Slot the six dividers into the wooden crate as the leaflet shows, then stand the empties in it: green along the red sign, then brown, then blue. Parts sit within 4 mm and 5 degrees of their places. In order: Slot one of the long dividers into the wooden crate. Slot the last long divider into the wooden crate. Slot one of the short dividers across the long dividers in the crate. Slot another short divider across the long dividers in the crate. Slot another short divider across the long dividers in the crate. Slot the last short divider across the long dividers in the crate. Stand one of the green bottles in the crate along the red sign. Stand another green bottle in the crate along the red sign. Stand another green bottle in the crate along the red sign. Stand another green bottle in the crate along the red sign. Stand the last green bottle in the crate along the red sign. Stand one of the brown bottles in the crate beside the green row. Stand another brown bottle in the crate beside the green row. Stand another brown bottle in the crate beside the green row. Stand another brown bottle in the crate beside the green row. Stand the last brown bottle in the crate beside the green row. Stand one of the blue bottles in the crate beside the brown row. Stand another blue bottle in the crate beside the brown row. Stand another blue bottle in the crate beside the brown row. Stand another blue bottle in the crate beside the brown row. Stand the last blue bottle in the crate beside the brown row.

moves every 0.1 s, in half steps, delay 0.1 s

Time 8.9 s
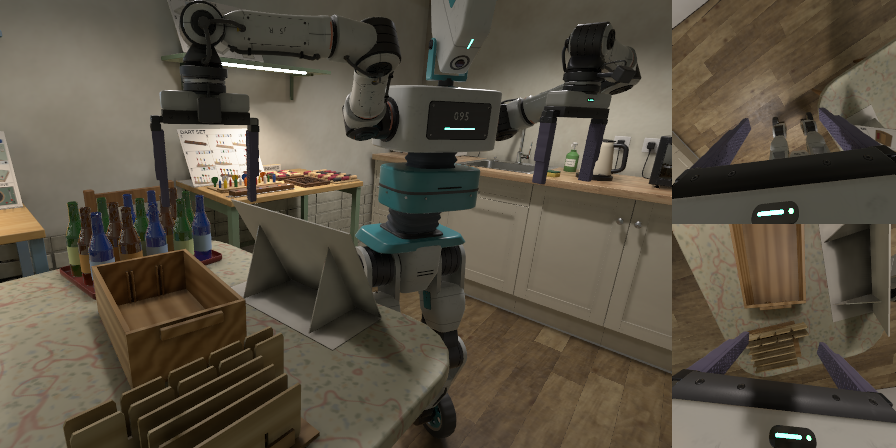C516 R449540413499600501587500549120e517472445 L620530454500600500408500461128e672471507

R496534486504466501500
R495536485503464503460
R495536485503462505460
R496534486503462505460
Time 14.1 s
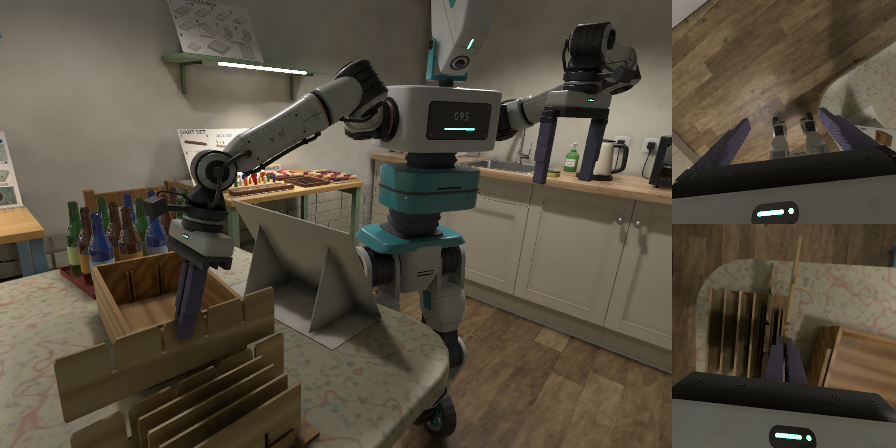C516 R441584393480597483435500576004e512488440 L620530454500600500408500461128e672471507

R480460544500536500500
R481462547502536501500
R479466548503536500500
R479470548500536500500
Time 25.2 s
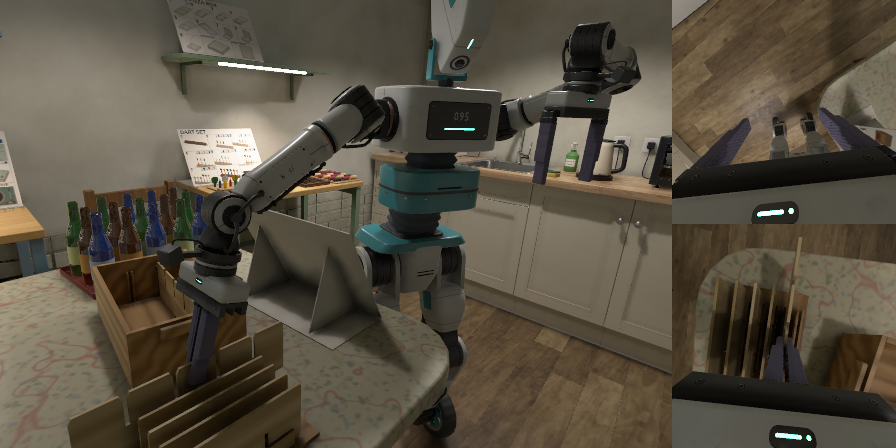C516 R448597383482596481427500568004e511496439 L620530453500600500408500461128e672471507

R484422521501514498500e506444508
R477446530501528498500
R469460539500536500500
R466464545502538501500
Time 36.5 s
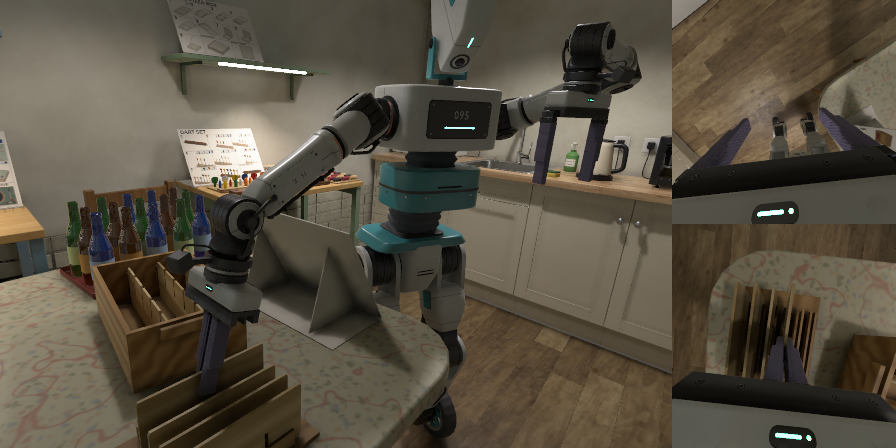C516 R454594378482597481428501569004e514499438 L621530453500600500408500461128e673471507

R473418540
R458438564502502501500
R450452579502504501500
R448458582
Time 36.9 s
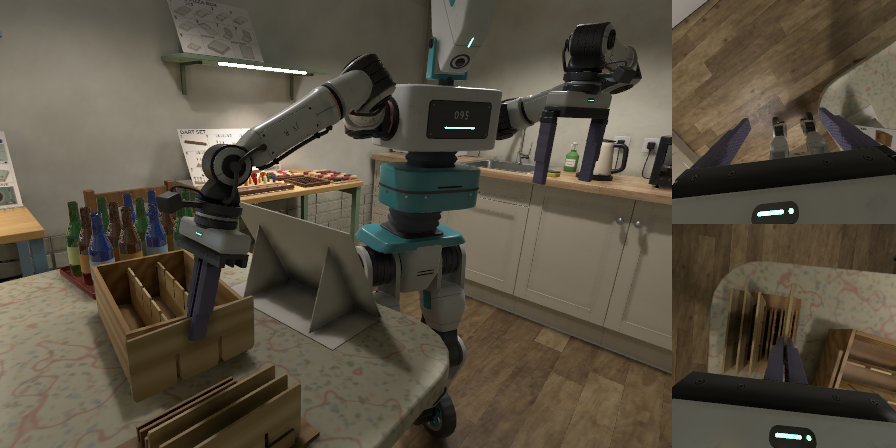C516 R445581392482596481429500570004e514483441 L620530454500600500408500461128e672471507

R448460582501504498500
R446462583501506498500e465448525
R445468585
R444476586502504501500
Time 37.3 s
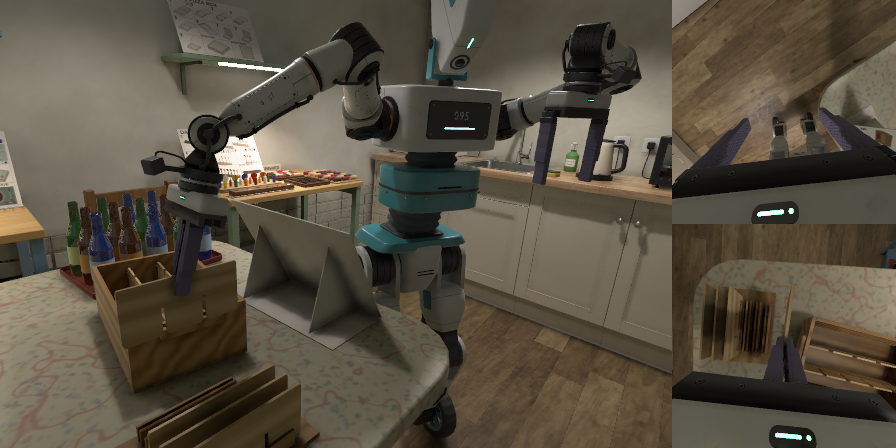C516 R432573411482597481431501572004e506471446 L620530454500600500408500461128e672471507

R444486586
R445494588502504501500
R444498589500504500500
R442500588500504500500
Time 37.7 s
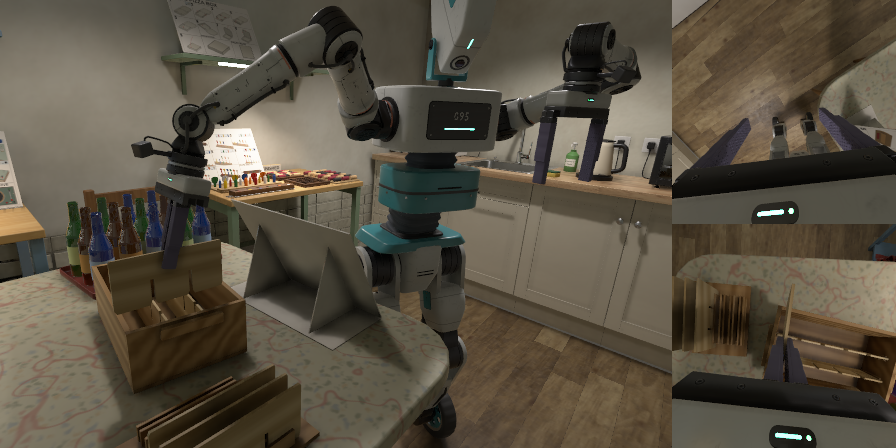C516 R421572427481596482432501574004e496465452 L620530453500600500408500461128e672471507

R442502588502504501500
R444502589502504501500
R444500589500504500500
R442500588500504500500
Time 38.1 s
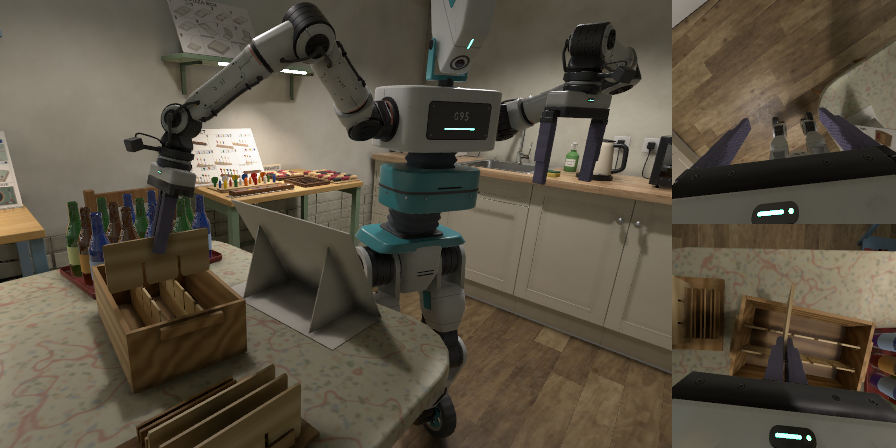C516 R409572447481597483435500576004e483464459 L620530453500600500408500461128e672471507

R442500588
R442500588502504501500
R445500585
R449500577502504501500
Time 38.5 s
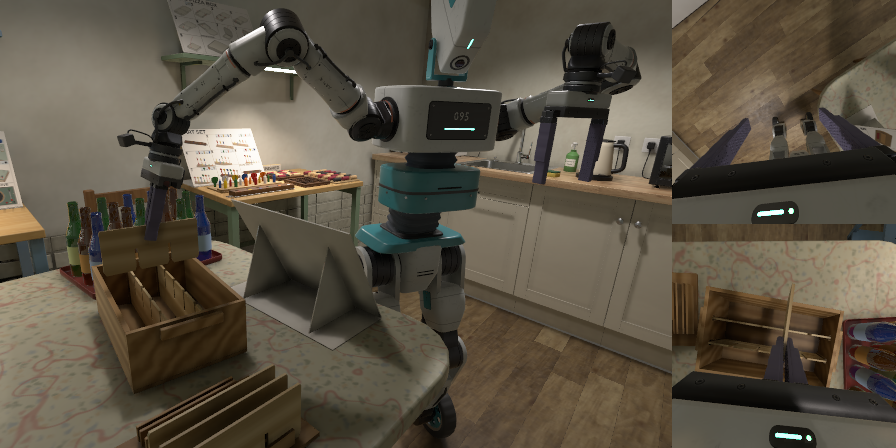C516 R396572466480597483436500577004e472466466 L620530454500600500408500461128e672471507

R460500561
R475500542500502500500
R485500524
R492498512
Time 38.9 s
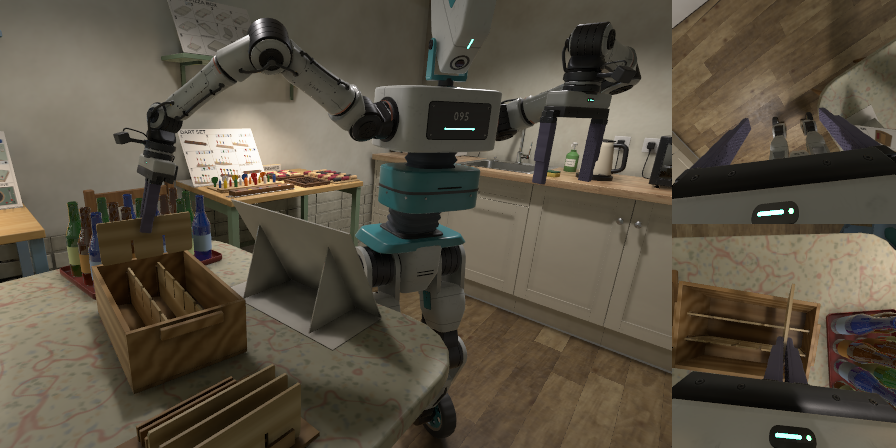C516 R389572476480597484438500578004e466469471 L620530454500600500408500461128e672471507

R498500506
R499500502
hold
hold
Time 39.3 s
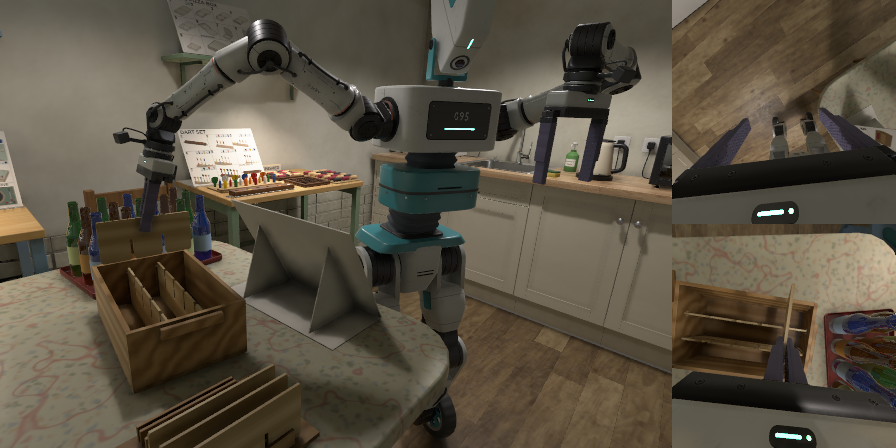C516 R389572477480597484438500578004e465469471 L620530454500600500408500461128e672471507

hold
R500518500
R499534502
R497538500
R498534499
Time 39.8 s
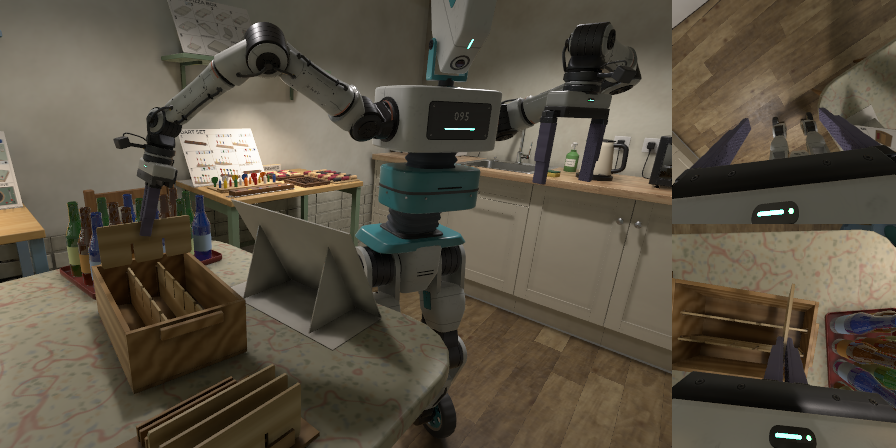C516 R389577477480597484438500578004e463472471 L620530454500600500408500461128e672471507

R501532498
R500534500
R500534500
R500536500
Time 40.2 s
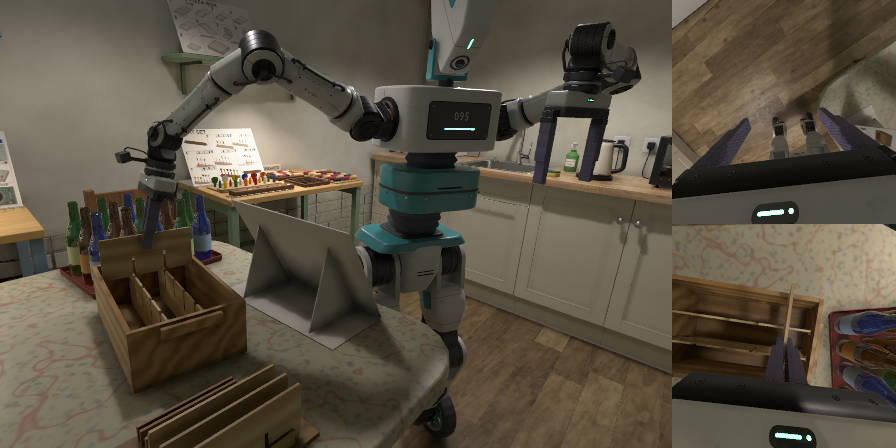C516 R388585477480597484438500578004e460476472 L620530454500600500408500461128e672471507

R500544500
R500556500
R500562500
R500562500
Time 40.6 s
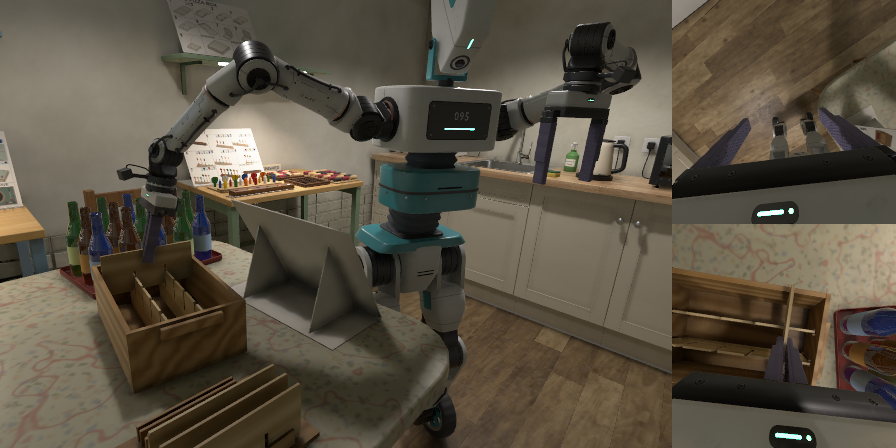C516 R389596477480597484438500578004e456482475 L620530454500600500408500461128e672471507

R500552500
R500542500
R501530498
R500522500500500500518
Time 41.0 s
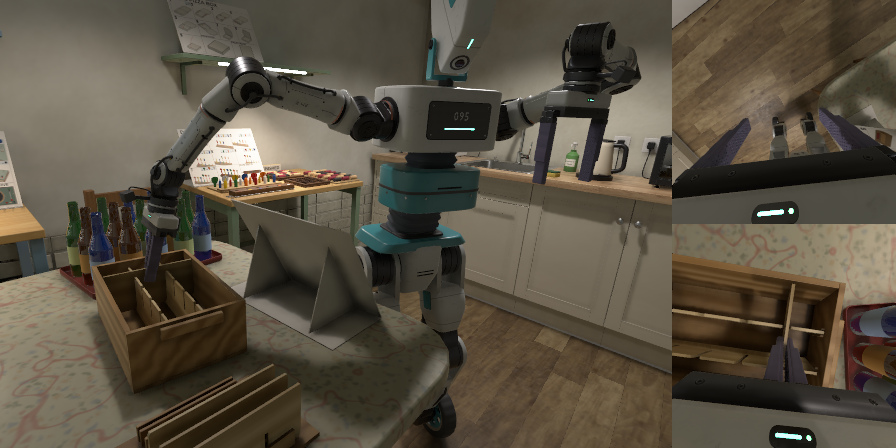C516 R389607477480597484438500578004e453488477 L620530454500600500408500461128e672471507

R500510500
hold
hold
hold
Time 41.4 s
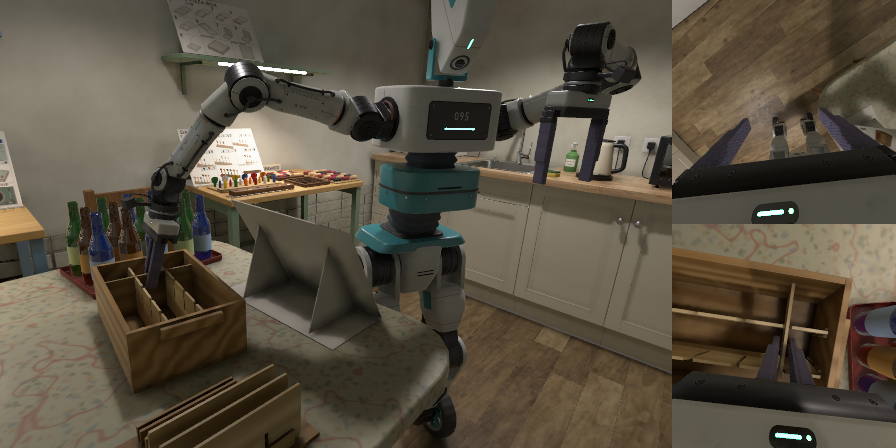C516 R389609477480597484438500578022e453489477 L620530454500600500408500461128e672471507

hold
hold
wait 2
Re505508488
R498500499e510514479
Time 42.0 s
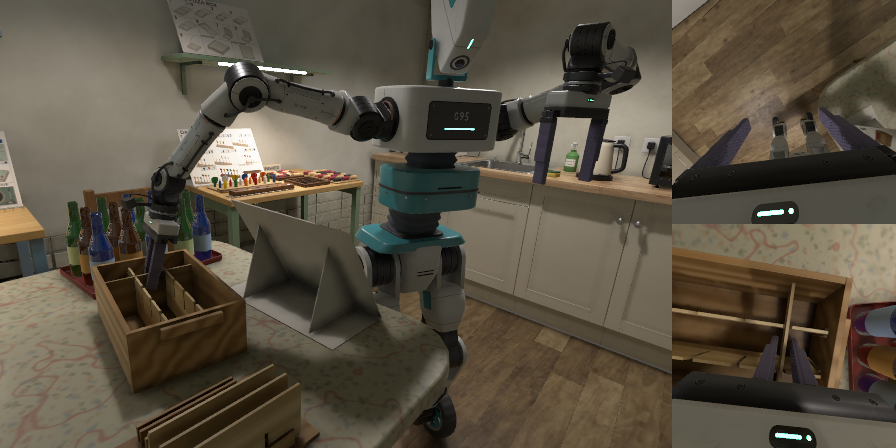C516 R389609477480597484438500578022e453489476 L620530454500600500408500461128e672471507

Re510514479
Re511516478
Re510518479
Re511516481
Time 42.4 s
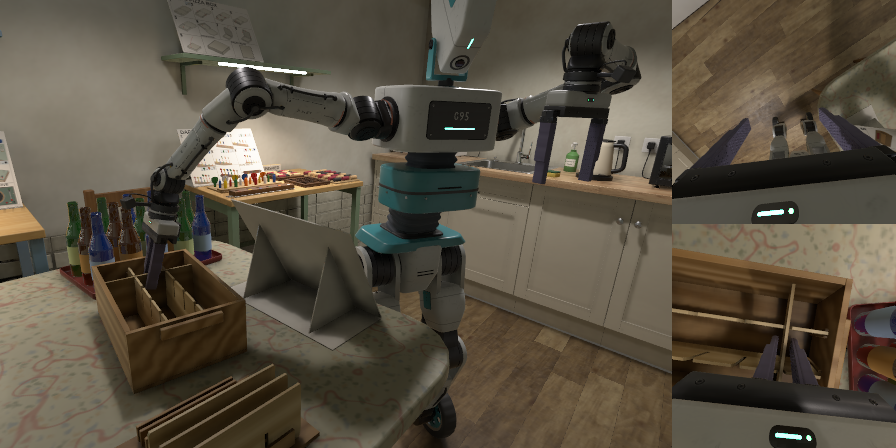C516 R389609477480597484438500578022e455493472 L620530454500600500408500461128e672471507

Re510516482
Re510518482
Re510522482
Re510524482
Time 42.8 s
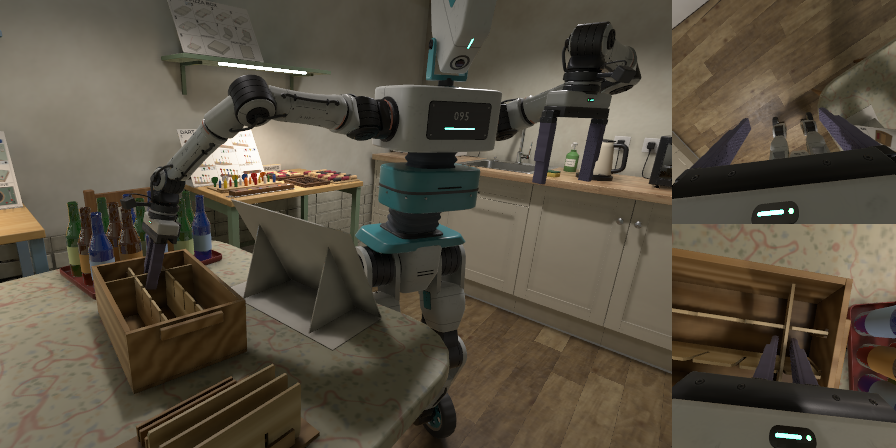C516 R389609477480597484438500578022e458497468 L620530454500600500408500461128e672471507

Re513522482
Re514526481
Re514528481
Re514530483 Le500500500
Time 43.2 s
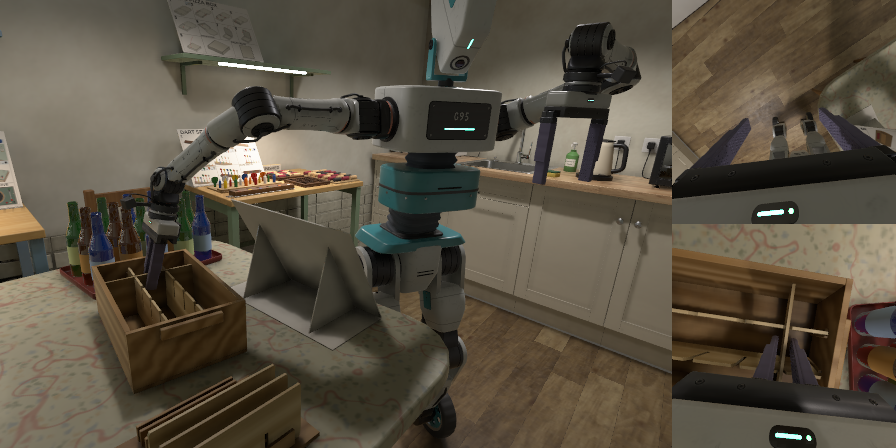C516 R389609477480597484438500578022e461503464 L620530453500600500408500461128e672471507

Re516532485
Re515536486
Re516532488
hold
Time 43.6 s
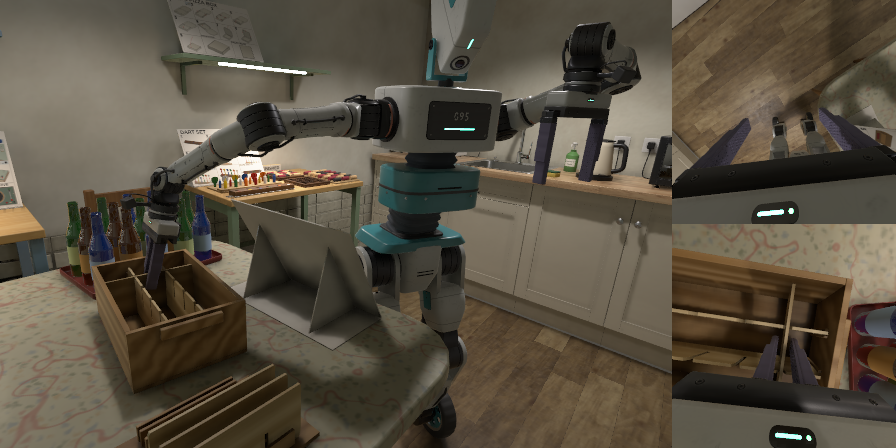C516 R389609477480597484438500578022e464510461 L620530453500600500408500461128e672471507

hold
hold
hold
R499470502
R501438498
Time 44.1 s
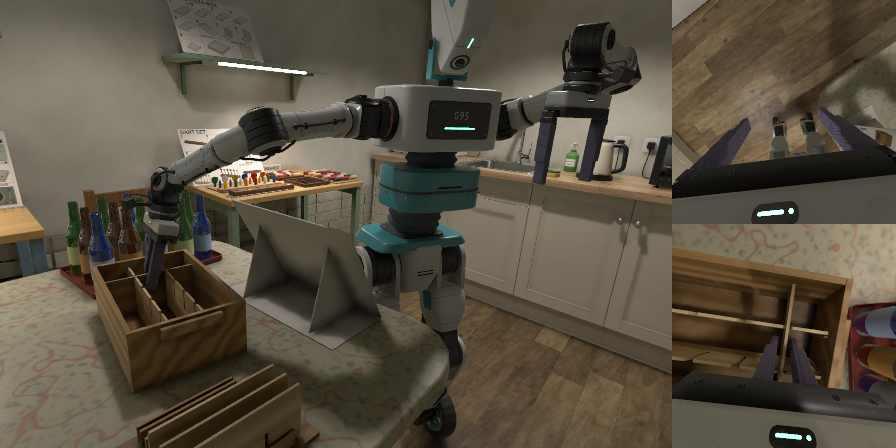C516 R389608477480597484438500578022e465510460 L620530454500600500408500461128e672471507

R510422485
R522422469e543492463
R540450442500498500500e558496455
R554482420500496500500
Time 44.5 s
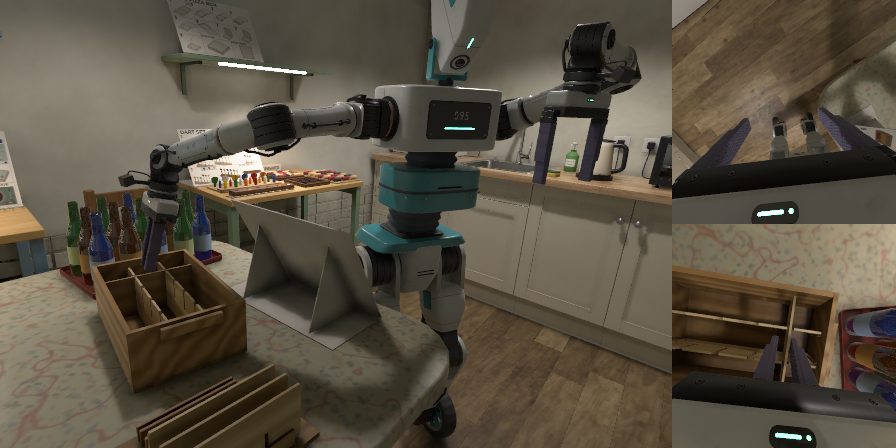C516 R393591470480597484437500578022e474508452 L620530454500600500408500461128e672471507

R559498411
R559500411500496500500
R559500411
R559500411498496499500
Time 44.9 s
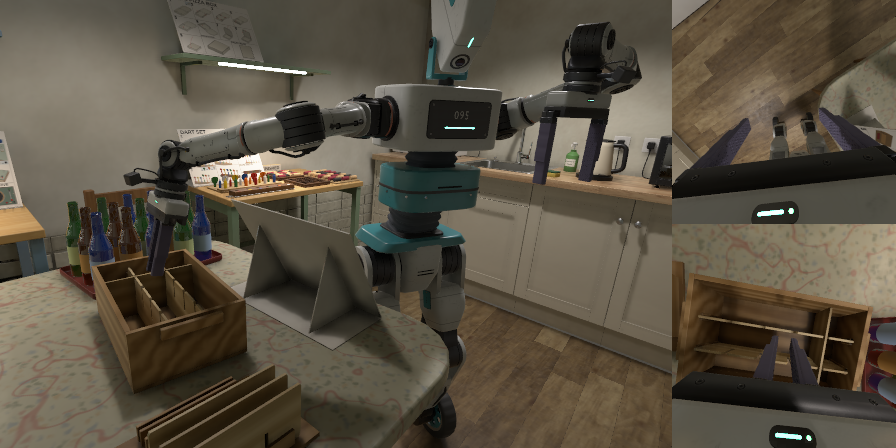C516 R405591453480596483435500576022e491506443 L620530454500600500408500461128e672471507

R560500412
R560500412501496498500
R559500411
R559500411500496500500
